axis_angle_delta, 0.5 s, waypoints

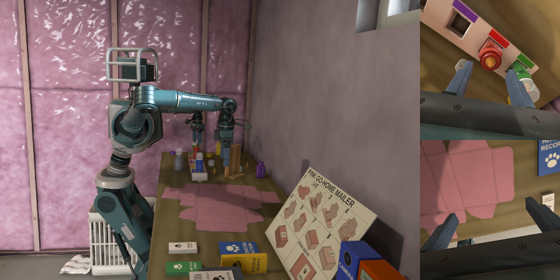R 433 -416 1081, 0 0 -100, 0 -100 0, 110. L 351 413 971, 0 0 -100, -46 89 0, 54. Base. Camera 283 -1680 1424, 7 98 -21, 100 -6 4

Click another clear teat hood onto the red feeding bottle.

right position: 0.0 0.0 0.0
left position: 8.3 2.4 -0.8; rotation: -0.10 0.09 0.99 41.4
